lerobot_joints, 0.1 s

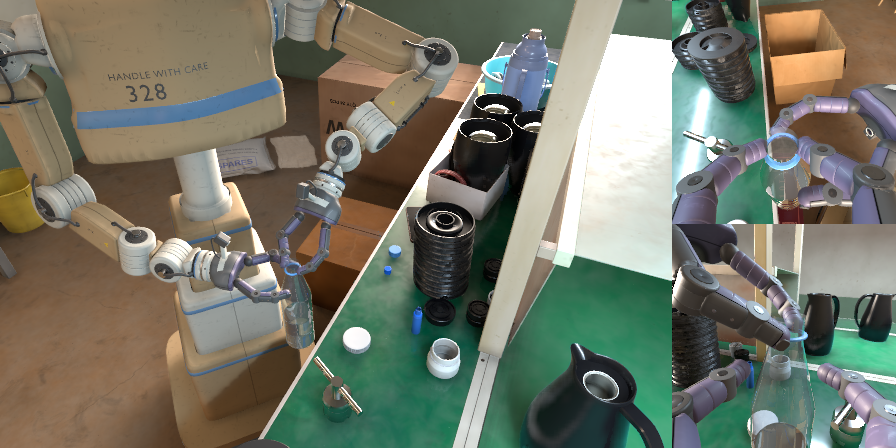R joints 7 3 -41 78 -17 7 94, 398 96 210, 55 84 -5, 84 -55 0, 55, tips 0 -36 146, 0 36 146. L joints 64 52 -95 120 -17 -25 164, 402 108 249, 46 -63 -62, -81 -59 0, 20, tips 0 17 146, 0 -20 146. Torso joints 617. Camera 1020 -46 861, -72 28 -63, 38 93 -2
{"right_j1.pos": 7.2, "right_j2.pos": 3.3, "right_j3.pos": -40.7, "right_j4.pos": 78.1, "right_j5.pos": -17.0, "right_j6.pos": 7.5, "right_j7.pos": 94.1, "right_grip.pos": 44, "right_thumb_x.pos": 0.0, "right_thumb_y.pos": -36.2, "right_thumb_z.pos": 145.9, "right_index_x.pos": 0.0, "right_index_y.pos": 35.7, "right_index_z.pos": 146.5, "left_j1.pos": 63.8, "left_j2.pos": 51.7, "left_j3.pos": -95.2, "left_j4.pos": 120.3, "left_j5.pos": -16.9, "left_j6.pos": -25.1, "left_j7.pos": 163.9, "left_grip.pos": 16, "left_thumb_x.pos": 0.0, "left_thumb_y.pos": 17.2, "left_thumb_z.pos": 145.7, "left_index_x.pos": 0.0, "left_index_y.pos": -19.6, "left_index_z.pos": 146.1, "t1.pos": 617.3}

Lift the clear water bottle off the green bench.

{"right_j1.pos": 7.2, "right_j2.pos": 3.3, "right_j3.pos": -40.7, "right_j4.pos": 78.1, "right_j5.pos": -17.0, "right_j6.pos": 7.5, "right_j7.pos": 94.1, "right_grip.pos": 44, "right_thumb_x.pos": 0.0, "right_thumb_y.pos": -36.4, "right_thumb_z.pos": 145.9, "right_index_x.pos": 0.0, "right_index_y.pos": 36.0, "right_index_z.pos": 146.5, "left_j1.pos": 63.3, "left_j2.pos": 51.4, "left_j3.pos": -95.3, "left_j4.pos": 120.4, "left_j5.pos": -16.5, "left_j6.pos": -25.7, "left_j7.pos": 163.6, "left_grip.pos": 4, "left_thumb_x.pos": 0.0, "left_thumb_y.pos": 1.7, "left_thumb_z.pos": 139.2, "left_index_x.pos": 0.0, "left_index_y.pos": 4.3, "left_index_z.pos": 135.9, "t1.pos": 617.3}
